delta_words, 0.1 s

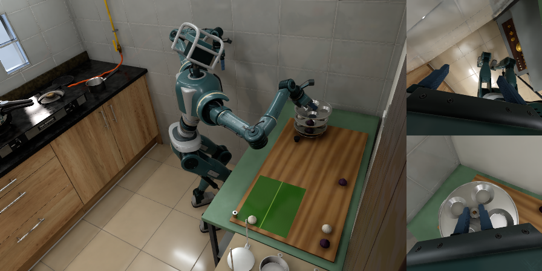R 445 886 1293, 69 71 16, 22 0 -97, 21. L 4 876 1860, 0 100 0, 28 0 -96, 110. Base. Camera 1143, -7 61 79, 99 12 0

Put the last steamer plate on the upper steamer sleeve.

R right 12 away 39 tipaway 0 close 21 L right 0 B500500500
